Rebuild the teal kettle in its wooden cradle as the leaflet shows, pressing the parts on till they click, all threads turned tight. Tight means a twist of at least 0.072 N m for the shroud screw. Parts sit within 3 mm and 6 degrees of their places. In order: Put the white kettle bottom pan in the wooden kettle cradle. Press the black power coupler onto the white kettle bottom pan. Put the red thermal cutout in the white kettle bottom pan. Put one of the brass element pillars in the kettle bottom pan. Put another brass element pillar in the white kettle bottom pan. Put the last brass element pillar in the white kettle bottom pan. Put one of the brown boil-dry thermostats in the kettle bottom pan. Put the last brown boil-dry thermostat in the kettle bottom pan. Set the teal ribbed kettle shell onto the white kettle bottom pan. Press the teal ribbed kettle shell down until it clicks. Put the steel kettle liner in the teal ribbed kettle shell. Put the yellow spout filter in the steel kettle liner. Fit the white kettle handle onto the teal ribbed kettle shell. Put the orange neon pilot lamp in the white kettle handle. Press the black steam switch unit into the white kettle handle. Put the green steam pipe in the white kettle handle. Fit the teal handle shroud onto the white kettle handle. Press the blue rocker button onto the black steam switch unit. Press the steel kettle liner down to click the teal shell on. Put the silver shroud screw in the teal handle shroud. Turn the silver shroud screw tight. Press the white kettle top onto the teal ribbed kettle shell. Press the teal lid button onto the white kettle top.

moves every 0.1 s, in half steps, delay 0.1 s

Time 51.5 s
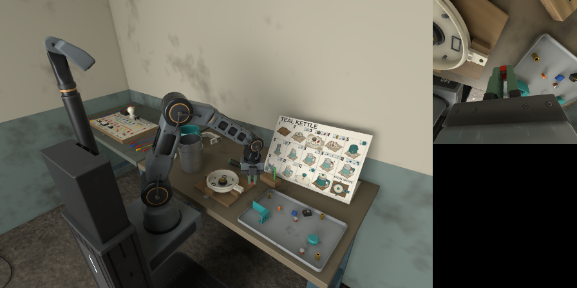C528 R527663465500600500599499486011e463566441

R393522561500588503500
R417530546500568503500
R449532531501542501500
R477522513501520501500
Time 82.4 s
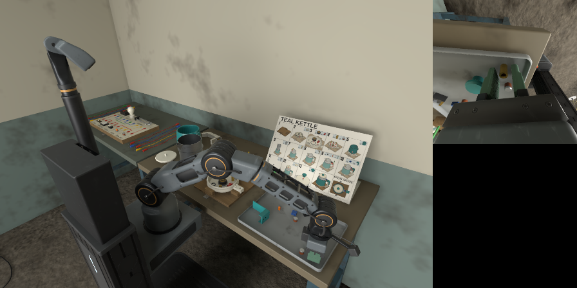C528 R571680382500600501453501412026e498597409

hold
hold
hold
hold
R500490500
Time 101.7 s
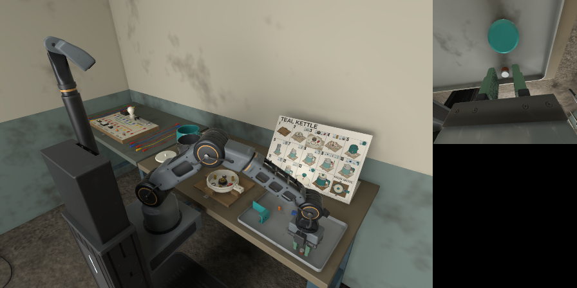C528 R563679388500600500573500432028e493588412

R500506500
hold
R500500500500500500472
hold
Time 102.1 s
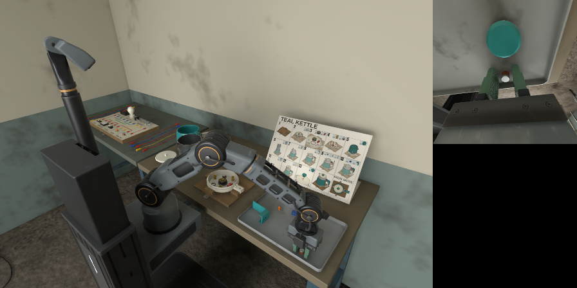C528 R563681388500600500573500432028e493589412

hold
hold
hold
hold
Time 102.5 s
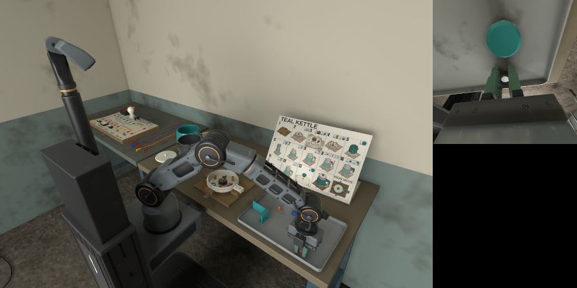C528 R563681388500600500573500432015e493589412

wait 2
R500490500
R499478501
R494466508
R484460521500504500500
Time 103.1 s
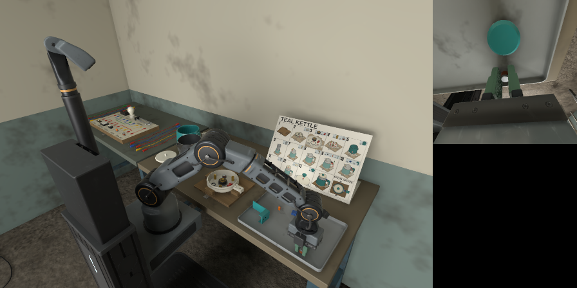C528 R563679388500600500573500432015e493588412

R461454547500508500500
R441452571500510500500
R429460588501512501500
R426472590501514501500
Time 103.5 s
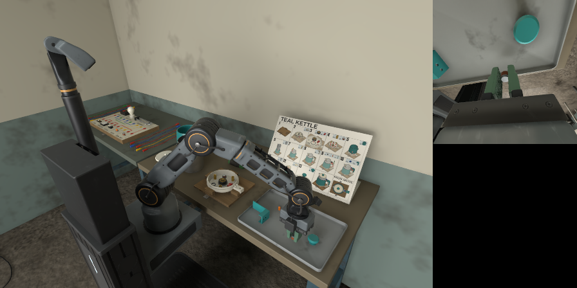C528 R556670397501600500570499428015e484578417

R424480592500516503500
R423484593500516503500
R423488596501514501500
R424492595501514501500
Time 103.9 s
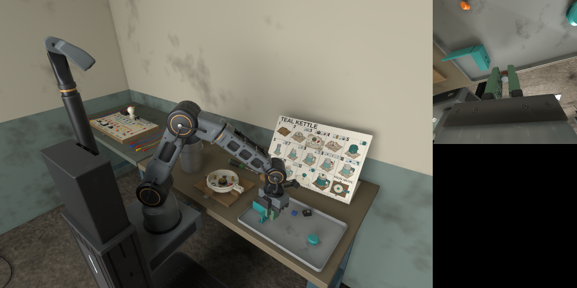C528 R540665417500600499561499421015e470568426

R423494593501516501500
R421496594501516501500
R423498596500516500500
R424502595500514500500
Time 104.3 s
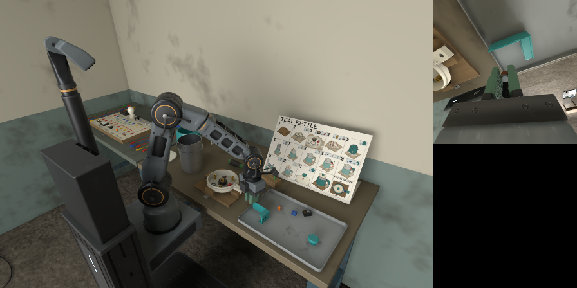C528 R524663437500600500552500415015e456563432

R424504595501514501500
R421504594501514501500
R423506596501516501500
R423510593501516501500
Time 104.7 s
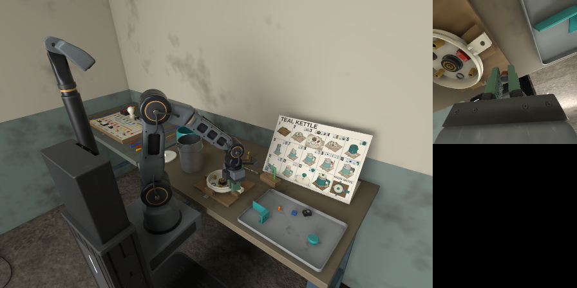C528 R508664457500600499543499410015e446560435

R424514595501514501500
R427518589501514501500
R442522570501512501500
R461524547501508501500
